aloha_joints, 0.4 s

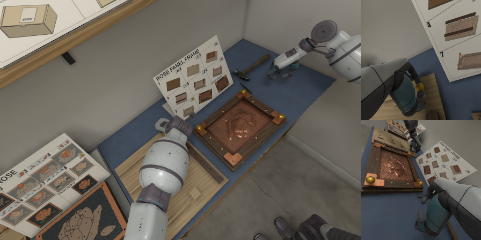R joints 33 32 -6 88 63 -86 -51, 682 -345 905, 0 0 -100, 53 85 1, 11, tips 24 36 133, 26 81 135, 8 54 93. L joints 68 43 -83 85 27 -62 83, 788 280 828, 5 2 -100, -92 -39 -5, 9, tips 24 -37 132, 26 -79 135, 9 -55 79. Torso joints 557. Base. Camera 341 328 1607, 52 -16 -84, -52 -84 -16
[1.191, 0.759, -1.448, 1.487, 0.463, -1.086, 1.443, 0.08, 0.024, -0.037, 0.132, 0.026, -0.079, 0.135, 0.009, -0.055, 0.079, 0.580, 0.564, -0.097, 1.535, 1.105, -1.493, -0.882, 0.09, 0.024, 0.036, 0.133, 0.026, 0.081, 0.135, 0.008, 0.054, 0.093, 0.557, 0.000, 0.000, 0.000]

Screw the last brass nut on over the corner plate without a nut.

[1.211, 0.780, -1.430, 1.534, 0.487, -1.125, 1.424, 0.00, 0.025, -0.042, 0.131, 0.027, -0.075, 0.133, 0.009, -0.055, 0.079, 0.578, 0.564, -0.097, 1.537, 1.106, -1.493, -0.881, 0.10, 0.024, 0.035, 0.133, 0.026, 0.081, 0.135, 0.008, 0.054, 0.093, 0.557, 0.000, 0.000, 0.000]
